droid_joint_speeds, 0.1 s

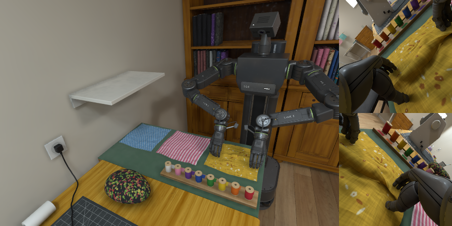R joints 72 36 -99 104 30 -63 81, 533 -87 13, 3 0 -100, 99 11 3, 40, tips 12 13 104, 17 65 106, 3 66 105, -10 66 102, -23 68 92. L joints 76 33 -106 106 30 -70 95, 521 82 13, 3 0 -100, -100 -4 -3, 66, tips 13 0 104, 18 -78 105, 3 -79 105, -10 -79 102, -23 -80 90. Torso joints 640. Base. Camera 1309 166 673, -73 -52 -45, -54 83 -9

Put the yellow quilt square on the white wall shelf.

[0.01, 0.00, 0.01, 0.01, 0.01, -0.01, 0.00, 0.40, 0.004, -0.051, -0.001, 0.000, 0.044, 0.000, 0.000, 0.045, 0.000, 0.000, 0.039, 0.000, 0.005, 0.030, 0.000, 0.00, 0.00, 0.00, 0.00, 0.00, 0.00, 0.00, 0.09, -0.001, 0.048, -0.006, 0.000, -0.039, -0.005, 0.000, -0.040, 0.000, 0.000, -0.039, 0.000, 0.000, -0.035, -0.015, -0.001, 0.000, 0.000, 0.00]
